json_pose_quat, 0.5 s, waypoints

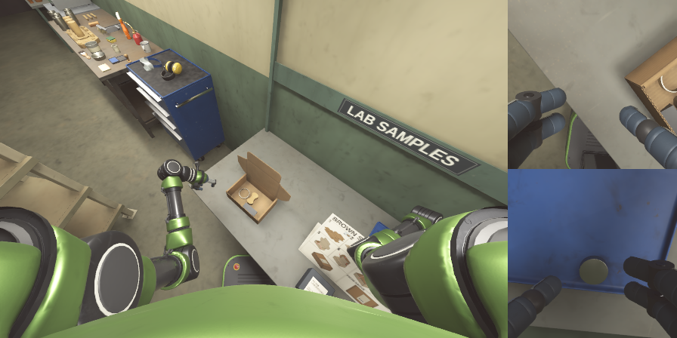R 250 -731 90, 0 0 -100, 54 84 0, 51, tips 0 -34 145, 12 34 146, -12 34 146. L 490 244 186, 15 -8 -99, 7 -99 10, 44, tips 0 31 146, 12 -30 146, -12 -30 147. Base. Head 0 58. Camera 102 -2 974, 53 0 -85, 0 -100 0
{"right": {"position": [0.250, -0.731, 0.090], "rotation": [0.001, -0.283, -0.959, 0.002], "gripper": 0.051, "thumb": [0.000, -0.034, 0.145], "index": [0.012, 0.034, 0.146], "middle": [-0.012, 0.034, 0.146]}, "left": {"position": [0.490, 0.244, 0.186], "rotation": [0.045, 0.996, 0.041, 0.072], "gripper": 0.044, "thumb": [0.000, 0.031, 0.146], "index": [0.012, -0.030, 0.146], "middle": [-0.012, -0.030, 0.147]}, "base": [0.000, 0.000, 0.000], "head": [-0.001, 1.012]}

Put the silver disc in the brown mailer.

{"right": {"position": [0.263, -0.740, 0.062], "rotation": [0.001, -0.284, -0.959, 0.003], "gripper": 0.043, "thumb": [0.000, -0.030, 0.145], "index": [0.012, 0.031, 0.146], "middle": [-0.012, 0.031, 0.146]}, "left": {"position": [0.490, 0.243, 0.186], "index": [0.012, -0.029, 0.147], "middle": [-0.012, -0.030, 0.146]}}
